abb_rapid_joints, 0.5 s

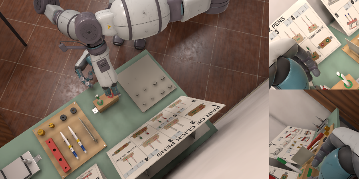R joints 65 30 -49 119 -30 -59 152, 797 -12 853, 74 67 -5, 67 -74 0, 12, tips 21 35 153, 23 81 154, 9 54 93. L joints 143 27 -96 91 69 -100 99, 848 72 986, -4 2 -100, -78 -62 2, 19, tips 22 -39 152, 34 -78 154, 9 -78 153. Torso joints 271. Base. Camera 1156 226 1838, -34 -5 -94, -17 99 0
T_ROB_R: MoveAbsJ [64.8,30.3,-48.8,119.2,-29.9,-58.6,152.1], vmax, fine, tool0;
T_ROB_R: g_MoveTo 12.1;
T_ROB_R: Set_thumb [21.4,35.2,153.1];
T_ROB_R: Set_index [23.2,81.1,154.4];
T_ROB_R: Set_middle [8.6,54.4,92.7];
T_ROB_L: MoveAbsJ [142.6,26.5,-96.3,91.3,69.1,-99.9,98.6], vmax, fine, tool0;
T_ROB_L: g_MoveTo 19.0;
T_ROB_L: Set_thumb [21.7,-38.7,152.0];
T_ROB_L: Set_index [33.6,-78.4,153.7];
T_ROB_L: Set_middle [9.1,-77.8,153.5];
Set_torso [270.9];
Set_base [0.0,0.0,0.0];

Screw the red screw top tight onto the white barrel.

T_ROB_R: MoveAbsJ [73.7,28.6,-51.8,118.4,-15.1,-64.6,140.9], vmax, fine, tool0;
T_ROB_R: g_MoveTo 11.9;
T_ROB_R: Set_thumb [21.5,35.1,153.1];
T_ROB_R: Set_index [23.1,81.4,154.4];
T_ROB_R: Set_middle [8.5,54.4,92.2];
T_ROB_L: MoveAbsJ [149.9,12.1,-113.3,70.3,97.6,-113.0,143.4], vmax, fine, tool0;
T_ROB_L: g_MoveTo 24.8;
T_ROB_L: Set_thumb [21.3,-35.3,152.7];
T_ROB_L: Set_index [33.6,-80.4,155.1];
T_ROB_L: Set_middle [9.1,-80.7,154.2];
Set_torso [269.8];
Set_base [-0.1,0.1,0.0];
